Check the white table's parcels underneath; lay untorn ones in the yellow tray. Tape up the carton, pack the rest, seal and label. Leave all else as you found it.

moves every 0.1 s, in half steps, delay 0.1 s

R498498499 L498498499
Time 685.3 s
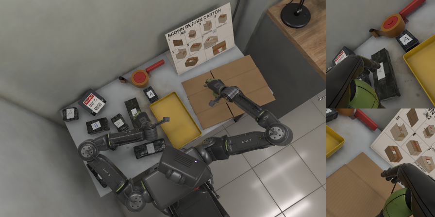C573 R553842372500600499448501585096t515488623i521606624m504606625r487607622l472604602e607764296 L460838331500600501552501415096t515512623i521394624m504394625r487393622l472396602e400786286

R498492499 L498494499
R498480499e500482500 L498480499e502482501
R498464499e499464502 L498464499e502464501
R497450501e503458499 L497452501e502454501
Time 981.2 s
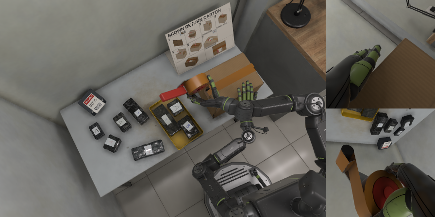C573 R532760354452494587433567468096t515497625i521611619m504614621r488611620l472608600e643758326 L588821358481556581485580441028t555396574i527360601m504347602r483356598l460377585e533832260

R616490559488498528500e624540518 L483488462
R614490558487498525500e618532505 L480488463
R613490557487498525500e612534494 L476486470497500498500
R612492559487500525500e606532486 L470486480495502497500
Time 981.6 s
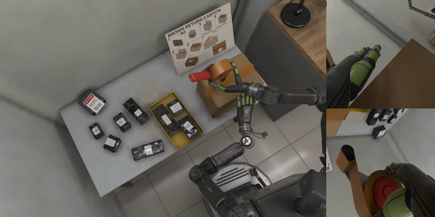C573 R557757368452493587422549460096t516497625i521611619m504614621r488611620l472608600e669766330 L585819351481556581484580441030t555396574i527357597m504347602r483356598l460377585e529833256

R612490559487500525500 L463482492493502496500
R612490559487498525500t496527501 L457482498490502497500
R612490559487498525500 L455482501489502496500
R608488557486500527500 L458482501489504496500
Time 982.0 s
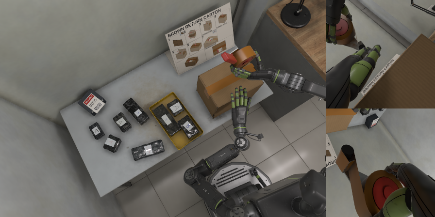C573 R582756381452493587415529455096t516497625i521611619m504614621r488611620l472608600e692772326 L577816349483561578486576437030t555396574i527357597m504347602r483356598l460377585e521829254

R587494545489500531500 L458480501491504495500
R560502528494502538500 L456480500491502495500e461468495
R520512505499506546500e520542486 L453486500489502496500
R489518484501508554500e509514493 L453490500489502496500
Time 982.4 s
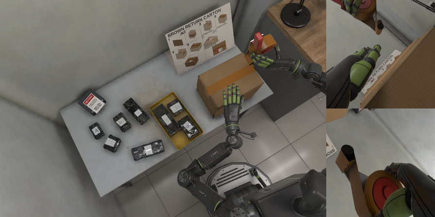C573 R601756392454489588411504454096t516497625i521611619m504613621r488610620l472608600e703781320 L569813349488567573487572432030t555396574i527357597m504347602r483356598l460377585e513823252

R471520471500510558500e494508503 L453494500491504495500
R470518468497512561500e471530513 L453498500491504495500
R473518475491514562500e455552517 L455498501490502494500
R475516476488512563500t495528502m501487502e443562518 L455498501489502496500
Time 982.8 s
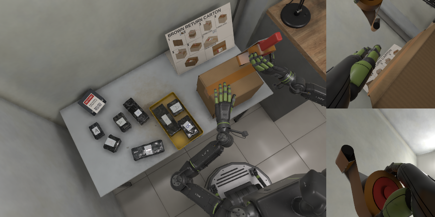C573 R598760388469474592414465462096t516497625i521611619m504613621r488610620l472608600e703786320 L559812350492573568487567427030t555396574i527357597m504347602r483356598l460377585e505817249

R477514477485514561500e432560518 L455500501489504496500
R477510477482514559500 L455500501490504494500
R477508477475512555500 L456502500490504494500
R478508475469510552500 L456506500490502497500
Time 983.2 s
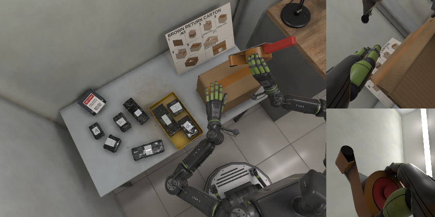C573 R594765384491477597436426477096t514495625i521611619m504613622r488610620l472608600e688799324 L549812350497579561488561421030t555396574i527357597m504347602r483356598l460377585e499811245

R478508475464510549500e416540504 L456510500490502497500
R478508475461510547500e416530501 L458512501490504494500
R478506475457510545500 L460514502490504494500
R477506477455510541500 L460516502490502497500
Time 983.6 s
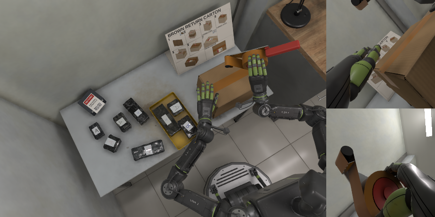C573 R589769379503504600468405505096t514495625i521610620m504613622r488610620l472608600e671808324 L540815351501583555488555417030t555396574i527357597m504347602r483356598l460377585e495806241

R478508478452510534500 L461516500490502497500
R480508479452512530500e414490496 L462512501491502495500
R483504481459510522500e433480500 L471508502493502496500
R489500487471506513500e453486498 L479506499494502499500
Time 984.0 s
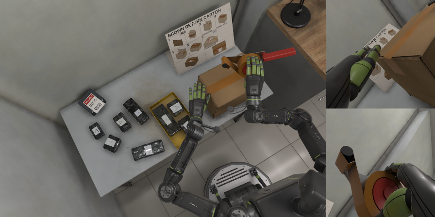C573 R584773375505541591496409541096t514495625i521610620m504612622r487610620l472608600e651810323 L531819351505587549488549414030t555396574i527357597m504347602r483356598l460377585e492802239

R497498494486504508500e476494497 L492502498
R500496496496502502500t498529502i499492503m501488502r502490503
hold
hold
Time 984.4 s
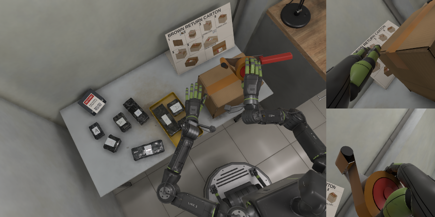C573 R582774373505554584504416554096t514495625i521610620m504612622r487610620l472608600e645809322 L528820351506588546488547412030t555396574i527357597m504347602r483356598l460377585e491800238

hold
Rr502491502
R505494499 L504498500
R507494500 L506498501
Rt499529502r502490503
hold
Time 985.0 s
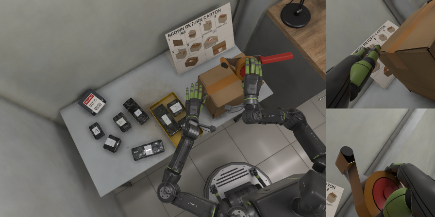C573 R582774373505554584503416554096t514496625i521611620m504613622r487610620l472608600e645808322 L528820351506588546488547412030t555396574i527357597m504347602r483356598l460377585e491801239

hold
hold
Rr501491502 L504496498e511524502
Le520546502
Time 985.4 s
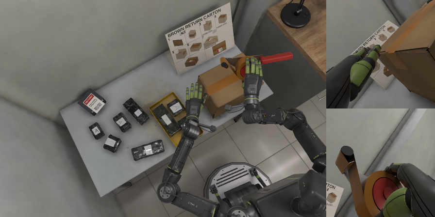C573 R582774373505554584503416554096t515496625i521611620m504613622r487610620l472608600e645808322 L528820351506588546488547412030t555396574i527357597m504347602r483356598l460377585e491801239

R504496498 Le525552505
L503498499e526550506
Rr502490503 Le530548508
Le533550510
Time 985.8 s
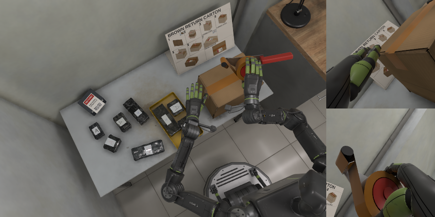C573 R582774373505554584503416554096t515496625i521611620m503613622r487610620l472608600e645808322 L528820351506588546488547412030t555396574i527357597m504347602r483356598l460377585e496811239

Le538550511
Rr502491502 Le537542512
hold
hold
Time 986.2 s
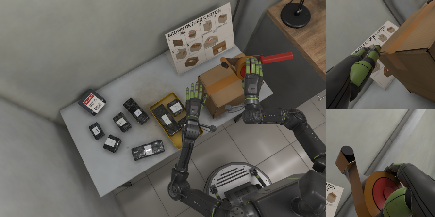C573 R582774373505554584503416554096t515496625i521611620m503613622r487610620l472608600e645808322 L528820351506588546488547412030t555396574i527357597m504347602r483356598l460377585e504821241

hold
hold
R502490497e500494500 L503490499e503498502
R502476497e500480500 L503478499e503484502
R504458498e500464500 L504462498e502466501
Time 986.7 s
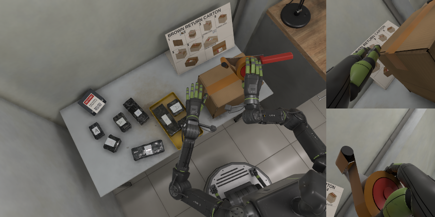C573 R582773373505554584503416554096t515496625i521611620m503613622r487610620l472608600e645808322 L528820351506588546488547412030t555396574i527357597m504347602r483356598l460377585e505822242

R504446498e499454502 L502450497e501456503
R502444497e497452501 L501444498e500454504
R502450497501500498500e499456502 L503450499e501456503
R502454497e500458500 L503454499e499458502
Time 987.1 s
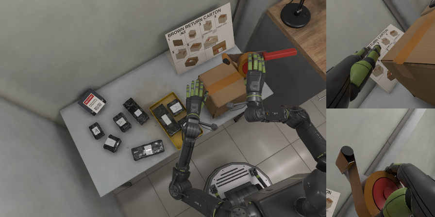C573 R582763373505554584503416553096t515496625i521611620m503613622r487610620l472608600e645799322 L528810351506588546488547412030t555396574i527357597m504347602r483356598l460377585e505813242

R504456498t497529502r502490503e500460500 L504458498e500460500
R504460498e500460500 L502460497e501462498
R502470497e504466498 L502470497e502466497
R502484497r502491502e504482498 Le504482498
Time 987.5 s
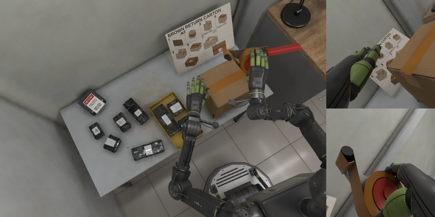C573 R583754373505553584503415553096t515496625i521611620m503613622r487610620l472608600e645790322 L528801351506588546488547412030t555396574i527357597m504347602r483356598l460377585e504804242

hold
hold
hold
Rr502490503
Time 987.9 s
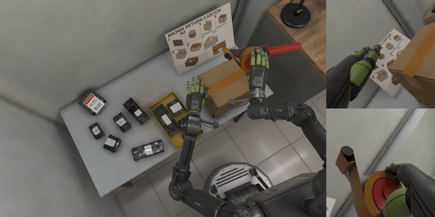C573 R582753373505553584503415553096t515496625i521611620m503613622r487610620l472608600e645788322 L528800351506589546488547412030t555396574i527357597m504347602r483356598l460377585e505802241

hold
B504503502
Rr502491502 B510509506
B517516511
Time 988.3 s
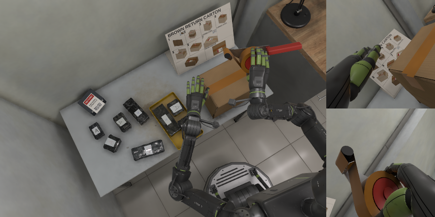C573 R582753373505553584503415553096t515496625i521611620m503613622r487610620l472608600e644788323 L528799351506588546488547412030t555396574i527357597m504347602r483356598l460377585e504802242

B524522515
B531528519
Rr502490503 B536533523
B540538526
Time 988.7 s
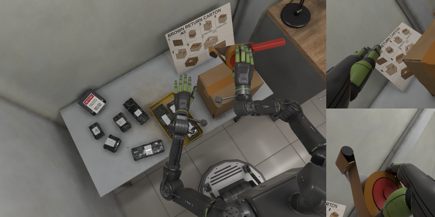C573 R563753377501553585501415553096t515496625i521611620m503613622r487610620l472608600e628788329 L510800353504589546492547412030t555396574i527357597m504347602r483356598l460377585e491801243

L500496496 B544541528
Rr502491502 B547544529
B548546531
B549547532
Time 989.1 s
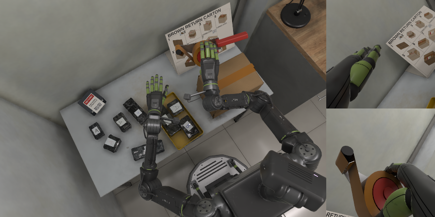C573 R527753383494553584496415553096t515496625i521611620m503613622r487610620l472608600e595788341 L476800355500589547499547411030t555396574i527357597m504347602r483356598l460377585e466801243

B549546532
Rr502490503 B548545531
B546543529
B543540527
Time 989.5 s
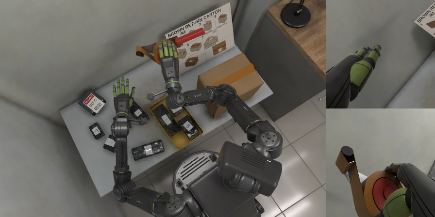C573 R483753385486553583491415553096t515496625i521611620m503613622r487610620l472608600e556788350 L436800352496589546508547412030t555396574i527357597m504347602r483356598l460377585e438802240

Rr502491502 B539536525
B534532522
B529527518
B523521514
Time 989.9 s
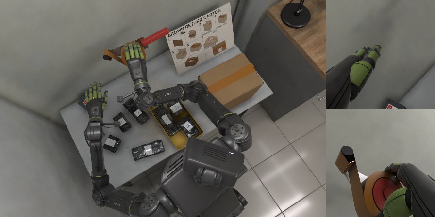C573 R449753384480553582487415552096t515496625i521611620m503613622r487610620l472608600e525788355 L404800347492589546515547413030t555396574i527357597m504347602r483356598l460377585e415802235

Rr502490503 B516514510
B508507505
hold
Ri499492503r502491502
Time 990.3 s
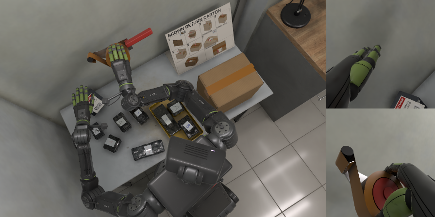C573 R435753383477553581485415551096t515496625i521611620m503613622r487610620l472608600e512788356 L391800345491589546518547413030t555396574i527357597m504347602r483356598l460377585e406802233

hold
hold
hold
Rr502490503
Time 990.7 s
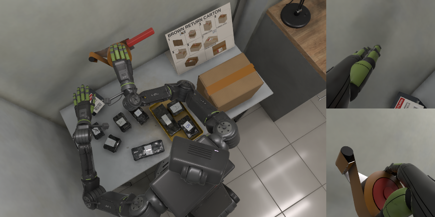C573 R437753383477553581485415551096t515496625i521611620m503613622r487610620l472608600e512788356 L392799345490588546517547413030t555396574i527357597m504347602r483356598l460377585e406802233

hold
hold
hold
hold
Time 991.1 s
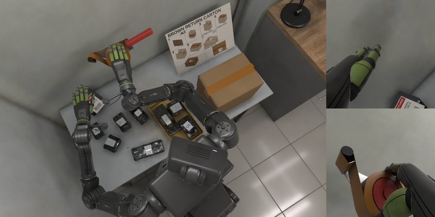C573 R436753383477553581485415551096t515496625i521611620m503613622r487610621l472608600e512788356 L392800345491588546517547413030t555396574i527357597m504347602r483356598l460377585e406801233

R507518504494500499500
R511546509486500496500
R518578517476500493500
R523600523468502491500e532542493
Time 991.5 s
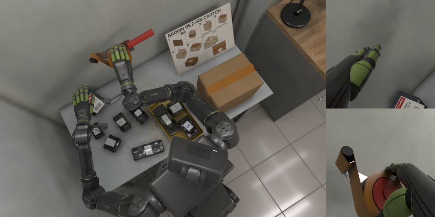C573 R437758384478558578484419556096t515496625i521611620m503613622r487610621l472608600e513790355 L392800345491588546517547413030t555396574i527357597m504347602r483356598l460377585e406801233

R526614527464502490500e535542493
R526616527464500490500e537542489
R524616526464500490500e537540489
R523614523464500490500e532536489
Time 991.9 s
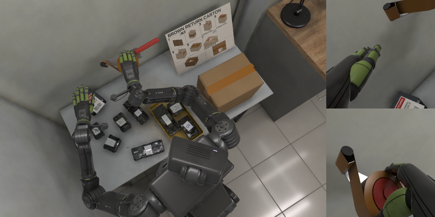C573 R442784389483578560479437575096t515496625i521611620m503613622r487610621l472608600e521800353 L392800345491588546517547413030t555396574i527357597m504347602r483356598l460377585e406801233

R524616526464502490500e530532488
R524616526464502490500e528526488
R523616528465500489500e525522489
R523618528467500490500e519518491
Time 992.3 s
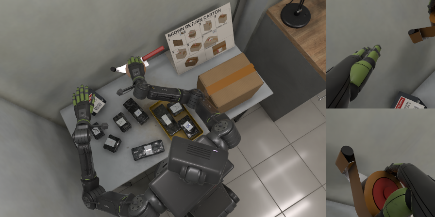C573 R447811394490593536476463590096t515496625i521611620m503613622r487610621l472608600e528807351 L392799345491588546517547413030t555396574i527357597m504347602r483356598l460377585e406801233

R523616528466500491500e514514492
R521614527466500491500e506508494
R515602525474502494500e496502495
R506588525482502494500
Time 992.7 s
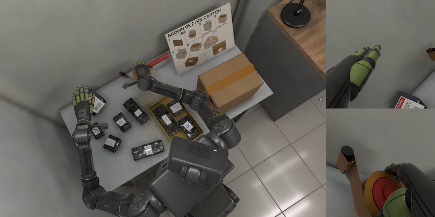C573 R452839399498600509474490596096t515496625i521611620m503613622r487610620l472608600e531811349 L392800345491589546517547413030t555396574i527357597m504347602r483356598l460377585e406802233

R497570524490500497500
R492554521
R493540512
R495528504
